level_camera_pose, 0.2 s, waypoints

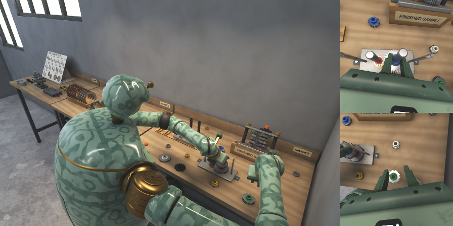R 365 691 622, 18 87 47, 94 -1 -35, 41. L 248 725 791, 48 77 42, 66 0 -75, 22. Base. Camera 1648, -1 49 87, 100 2 0
R591673406518587547594499465041 L562681448548577542566500425022 B500500500

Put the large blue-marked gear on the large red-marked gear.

R591673406519586547593500464041 L562684448548577542566500425032
